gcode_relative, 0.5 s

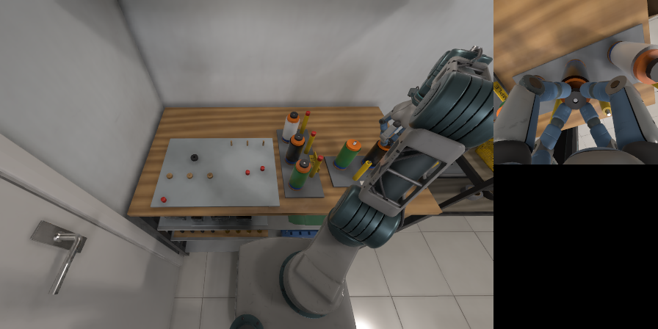R 502 -333 163, 0 0 -100, -90 -44 0, 25, tips 0 -23 156, 22 0 157, 0 22 157, -22 0 157. Base. Head 2 55. Camera 12 165 687, 57 2 -82, 3 -100 0

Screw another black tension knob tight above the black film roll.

G91 G1 X0.0 Y0.0 Z0.0 A0.3 B0.0 C-23.6 S10.9
